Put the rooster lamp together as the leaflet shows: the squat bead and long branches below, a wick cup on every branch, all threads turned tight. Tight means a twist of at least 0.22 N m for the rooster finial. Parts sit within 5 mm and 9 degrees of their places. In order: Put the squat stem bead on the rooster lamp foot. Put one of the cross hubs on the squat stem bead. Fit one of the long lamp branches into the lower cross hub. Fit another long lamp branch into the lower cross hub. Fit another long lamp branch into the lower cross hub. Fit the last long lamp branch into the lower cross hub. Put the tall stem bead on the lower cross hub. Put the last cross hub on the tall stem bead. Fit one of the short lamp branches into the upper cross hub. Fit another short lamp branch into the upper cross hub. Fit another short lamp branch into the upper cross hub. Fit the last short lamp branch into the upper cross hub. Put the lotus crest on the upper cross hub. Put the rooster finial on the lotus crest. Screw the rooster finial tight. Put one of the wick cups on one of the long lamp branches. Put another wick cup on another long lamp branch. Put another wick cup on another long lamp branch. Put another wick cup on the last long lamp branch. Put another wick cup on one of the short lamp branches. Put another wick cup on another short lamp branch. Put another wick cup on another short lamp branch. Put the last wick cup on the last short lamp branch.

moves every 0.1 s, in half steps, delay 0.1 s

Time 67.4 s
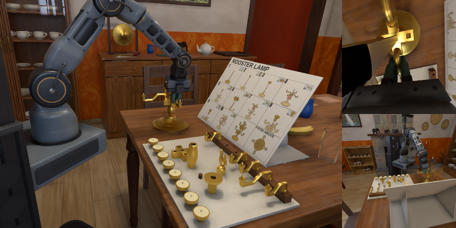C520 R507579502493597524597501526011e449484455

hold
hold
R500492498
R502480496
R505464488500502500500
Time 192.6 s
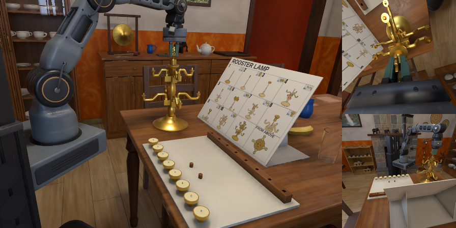C520 R504532515500600500400500503011e441481460

R500498500502584500540
R500498500502540500540
R500498500502510500540
R500496500502500500540
R500496500502500500540
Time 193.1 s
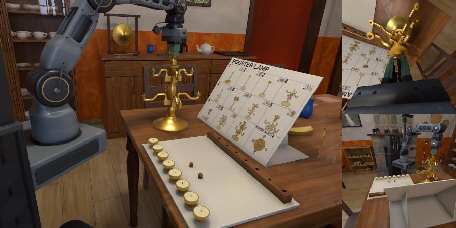C520 R504532515499600500419500558011e441481460

R500496500502500500540
R500496500502500500540
R500496500502500500540
R500498500502500500540
R500502500500498502540
R500502500500498500540
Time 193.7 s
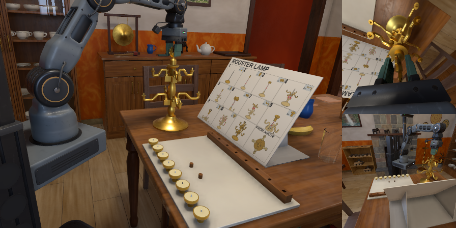C520 R504532515499600500419499558035e441481459

R500500500500500500534
hold
hold
hold
hold
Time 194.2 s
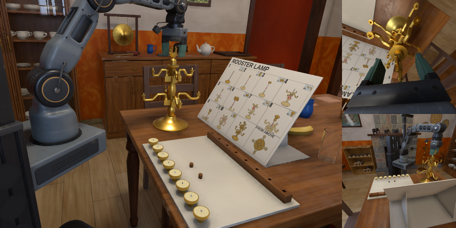C520 R504532515499600500418499558073e441481460

R500500500500476500500
R500500500500432500500
R500500500502402498500
R500500500502392498500
R500500500500392498500
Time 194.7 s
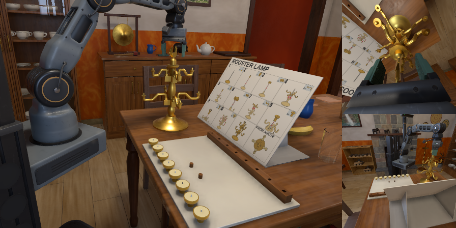C520 R504532515499600501400499507073e441481459

R500500500500392500500
R500500500500392500500
R500500500500392498500
R500500500500392498500
R500500500500392500500
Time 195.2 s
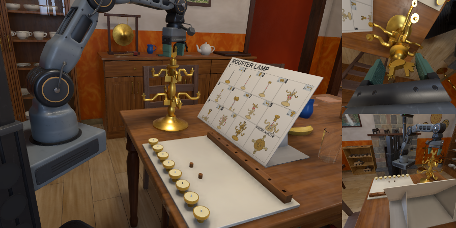C520 R504532515499600501443500418073e441481459

R500500500500392500500
R500500500500392498500
R500500500500392498500
R500500500500392500500
R500500500500392500500
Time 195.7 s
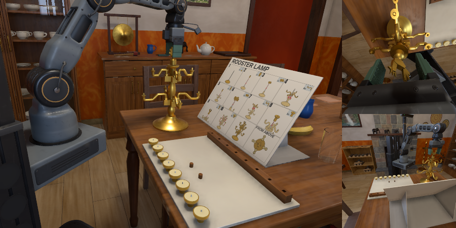C520 R504532515499600500542501409073e441481459

R500500500500392498500
R500498500500392498500
R500498500500392500500
R500500500500392500500
R500502500500392498500
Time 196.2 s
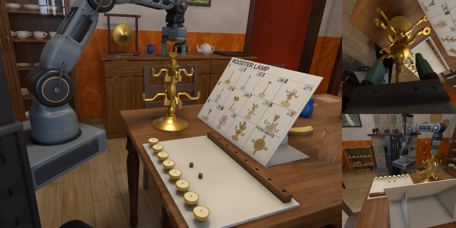C520 R504532515499600500600501500073e441481460

R500500500500392498500
R500500500500392500500
R500500500500392500500
R500500500500392498500
R500500500502390498500
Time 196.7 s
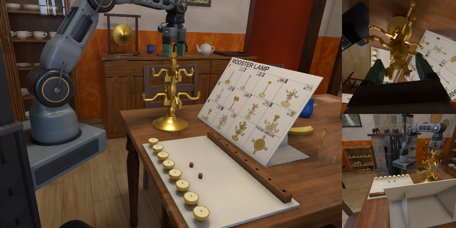C520 R504532515499600500551500586073e441481459

R500500500500390500500
R500500500500392500460
R500500500500392498460
R500500500500418498460
R500498500500462500500
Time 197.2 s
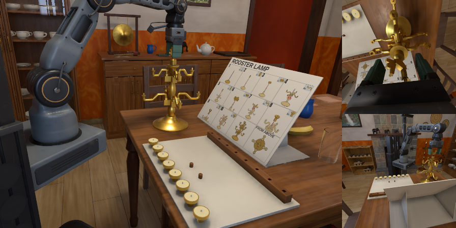C520 R504532515499600500459500591070e441481459

R500500500500490500460
R500500500500500500460
R500500500500500500467
hold
hold
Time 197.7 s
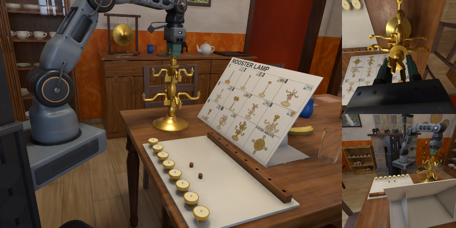C520 R504532515499600500454499589030e441481460

hold
hold
R500500500502502500490
R500500500500502500490
R500500500500500500488
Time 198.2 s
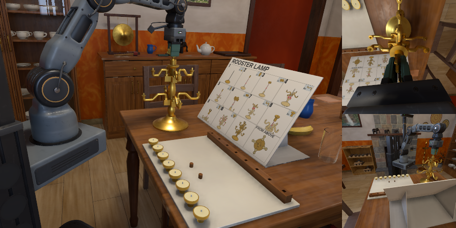C520 R504532515499600501455499589012e441481459

hold
R500500500500508500500
R500500500500546500500
R500500500500586502500
R500500500500604502500
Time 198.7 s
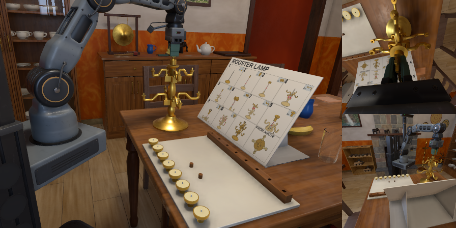C520 R504532515500600500478500597011e441481460

R500498500500608502500
R500498500502608502500
R500498500502608502500
R500498500502608502500
R500498500502610502500
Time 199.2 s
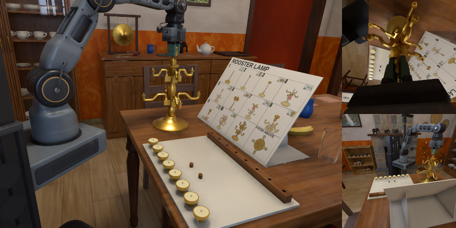C520 R504532515500600500572500570011e441481460

R500498500502610502500
R500498500502608502500
R500498500502608502500
R500498500502608502500
R500498500502608502500
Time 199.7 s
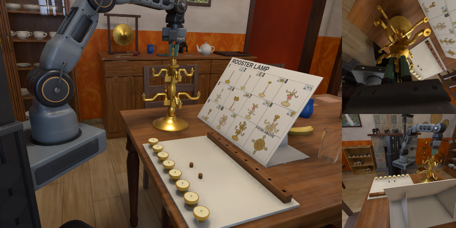C520 R504532515499600500596501473011e441481460

R500498500502608500500
R500498500502608500500
R500498500500608502500
R498498500500610502500
R498498500500610502500
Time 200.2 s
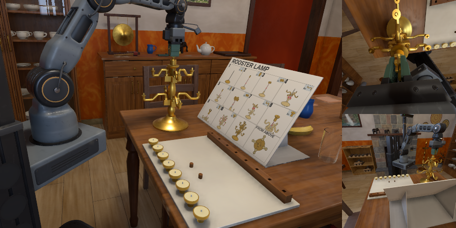C520 R504532515500600500526500404011e441481460

R498498500502608502500
R498498500502608502500
R498498500502608502500
R500498500502608502500
R500498500502608502500
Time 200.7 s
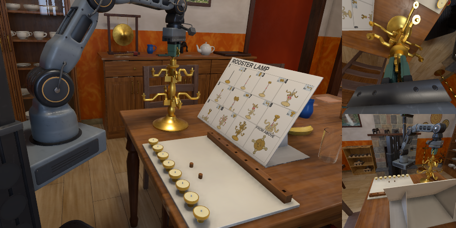C520 R504532515500600500431500428011e441481459

R500498500502610502500
R500498500502610502500
R500498500502608502500
R500498500502608502500
R500498500502602502500
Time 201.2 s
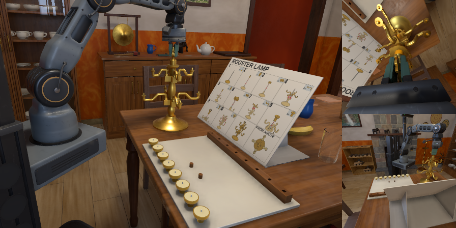C520 R504532515500600500406500533011e441481460

R500496500502562502500
R500496500502522500500
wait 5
R500494500
hold
hold
R500494500502500500540
R500494500502500500540
R500494500502500500540
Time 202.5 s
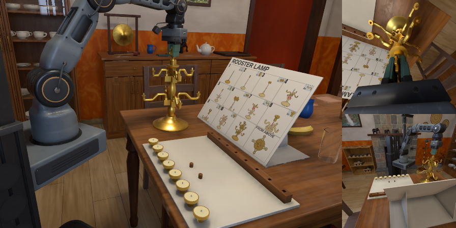C520 R504532515499600500419499558011e441481460

R500494500502500500540
R500494500502500500540
R500502500500500500540
R500502500500500500540
R500502500500500502534
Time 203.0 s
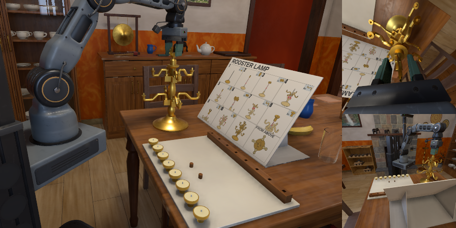C520 R504532515500600500419499558044e441481459

hold
hold
hold
hold
R500500500500476498500
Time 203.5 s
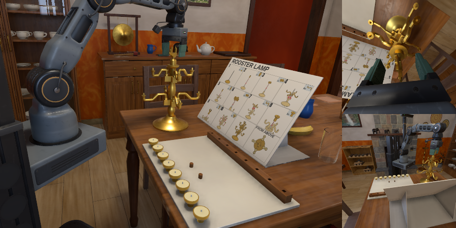C520 R504532515499600500419499558073e441481460

R500500500500436498500
R500498500500410500500
R500500500500402500500
R500500500500402500500
R500500500500400498500
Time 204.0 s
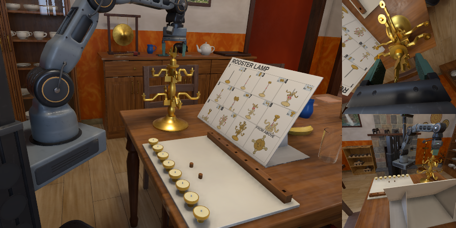C520 R504532515499600500401499483073e441481460

R500500500502400498500
R500500500502402500500
R500500498500402500500
R500500500500400498500
R500500500500400498500
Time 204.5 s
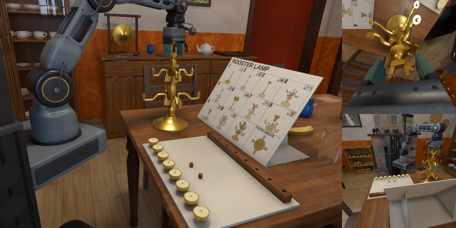C520 R504532515499600501448500415073e441481459

R500500500500402500500
R500500500500402500460
R500500500500400498460
R500498500500424498460
R500500500500464500500
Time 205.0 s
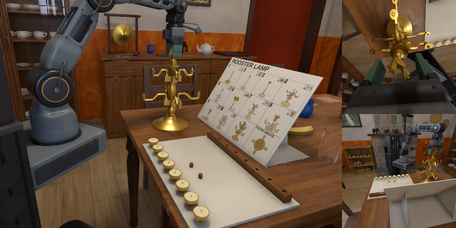C520 R504532515499600501537501407073e441481459

R500500500500492500460
R500500500500500500460
R500500500500500500467
R500500500
hold
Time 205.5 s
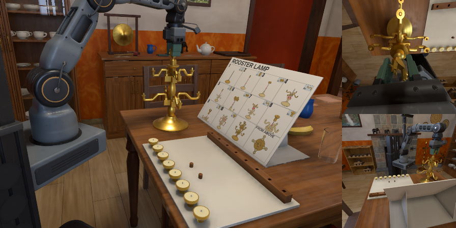C520 R504532515499600501545501411026e441481459

hold
hold
R500500498500500500490
R500500498500500500490
R500500500500500500488
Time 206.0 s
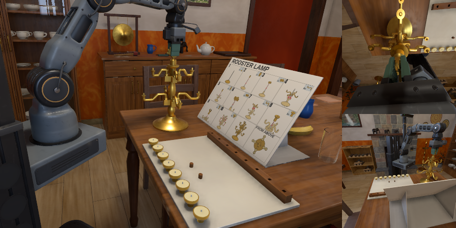C520 R504532515499600501545501411012e441481459

hold
R500500500500508500500
R500500500500542500500
R500500500500576502500
R500500500500592502500
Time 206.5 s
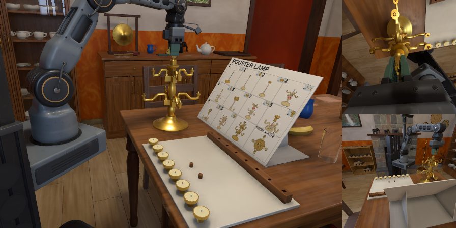C520 R504532515499600501525501403011e441481459

R500500500500594502500
R500500500500594502500
R500500500500596502500
R500498500500596504500
R500498500500594504500
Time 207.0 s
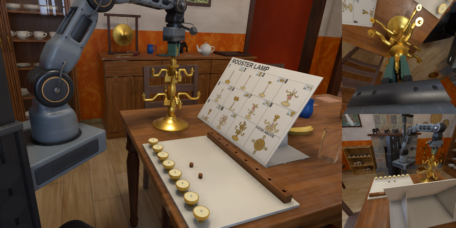C520 R504532515500600500432500426011e441481460

R500498500502594502500
R500498500502590502500
R500498500502556502500
R500498500502520502500
hold
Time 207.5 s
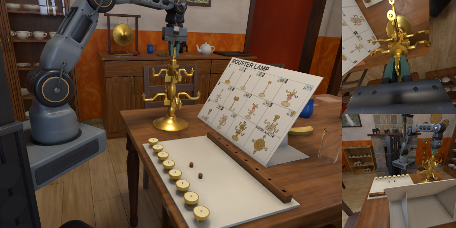C520 R504532515500600500403500477011e441481460

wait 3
R500500500
hold
hold
R500500500502516502500
R500500500502528502500
R500500500502522502500
hold
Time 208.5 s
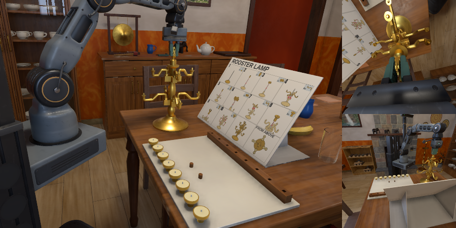C520 R504532515500600500401500488011e441481460

hold
hold
hold
R500502500
hold
hold
R500502500502504500514
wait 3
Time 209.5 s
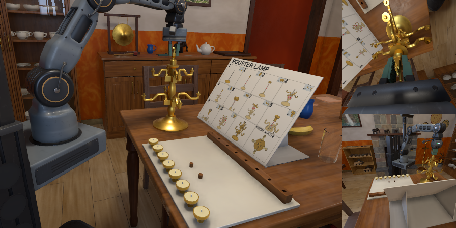C520 R504532515500600500400500491025e441481459

hold
hold
R500492500
R500480500
R500464500
R500452498
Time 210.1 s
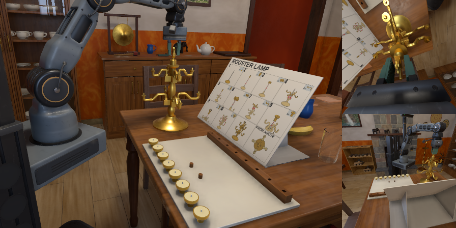C520 R504529515499600501400500491025e441481459

R499450492
R496454482
R490476461498498502529
R484510436
R483542424496496500500
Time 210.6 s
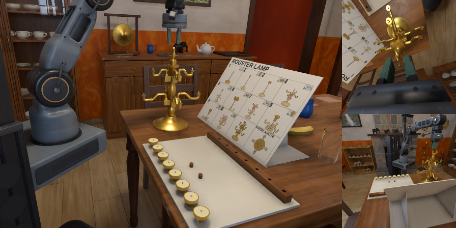C520 R503519510499600500400499491025e439479457

R483560424490492499500
R485572430486490499500
R484576434486490497500
R484580438486490497500
R483582442486490499500
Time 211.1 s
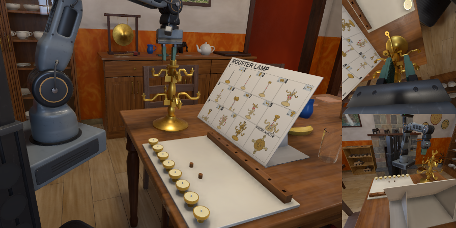C520 R498538489501600491402499483025e429473446

R485584444488490499500
R485584446488490497500
R483586448488490497500
R483588450488490497500
R485586452488490495500
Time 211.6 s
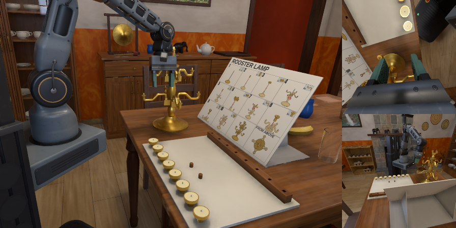C520 R494559475504598480403499474054e428472444

R482588456488490495500
R482590458490492497500
R482588458490492497500
R484584462
R485574468498498498500
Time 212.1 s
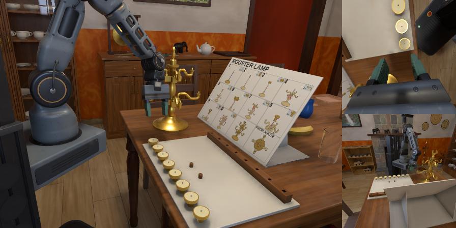C520 R489584462510595471406499466054e434475447

R490558477
R493538487
R496520496
R498508498
hold
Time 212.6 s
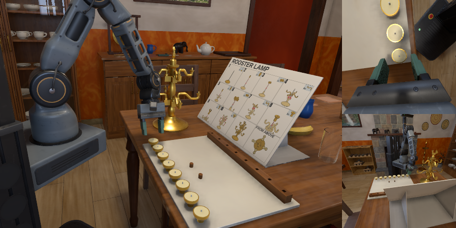C520 R486598457511595471406500465054e442479450

hold
hold
hold
R502510500
R502522498500500502500
R500532496
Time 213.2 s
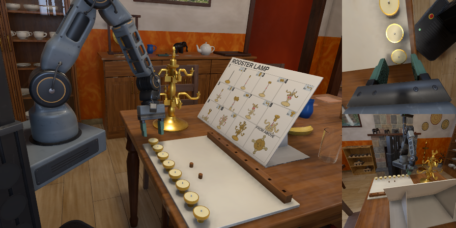C520 R486601457510595470406499465054e444480451

R500536496
R500528496
R502516498500500500460
R502508500500500498460
R500504500500500498460
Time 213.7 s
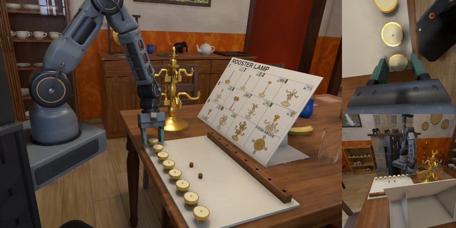C520 R487607456510595470406499465054e449483453

R500502500500500500460
R500500500500500500460
R500500500500500500490
R500500500500500500490
R500500500500500500490
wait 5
R498486500500498500500
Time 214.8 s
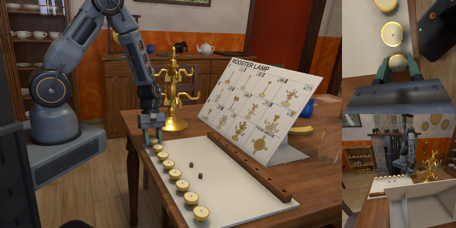C520 R487607456510595470406499465038e449484454

R490470503
R463458510500492500500
R438452518500486500500
R425450529500484500500
R424448541500484500500
